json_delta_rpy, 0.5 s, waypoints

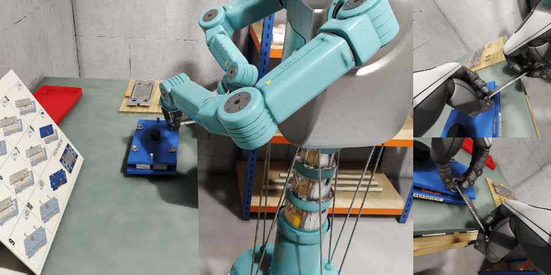R 331 -93 42, 0 -1 -100, 73 -68 0, 0, tips 17 40 106, 20 50 107, 6 45 63. L 430 -40 73, -12 -23 -97, -43 89 -16, 14, tips 15 -33 124, 24 -62 125, 6 -62 125. Base. Camera 399 1045 635, -5 -87 -49, -100 3 5

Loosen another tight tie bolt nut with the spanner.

{"right": {"position": {"x": 0.3, "y": -0.8, "z": -0.3}, "rotation": {"roll": 0.1, "pitch": 0.0, "yaw": 0.3}, "thumb": {"thumb_x": 0.9, "thumb_y": 7.3, "thumb_z": -4.0}, "index": {"index_x": 0.6, "index_y": -6.4, "index_z": -3.7}, "middle": {"middle_x": 0.2, "middle_y": -0.2, "middle_z": 0.3}}, "left": {"position": {"x": 0.0, "y": 0.1, "z": -3.4}, "rotation": {"roll": 1.0, "pitch": 0.2, "yaw": 0.5}, "grip": 0.11, "thumb": {"thumb_x": 0.0, "thumb_y": -3.0, "thumb_z": 0.1}, "index": {"index_x": -0.9, "index_y": 2.1, "index_z": -0.1}, "middle": {"middle_x": 0.0, "middle_y": 1.0, "middle_z": 0.0}}, "base": {"forward": 0.2, "left": 0.1, "turn_left": 0.0}}
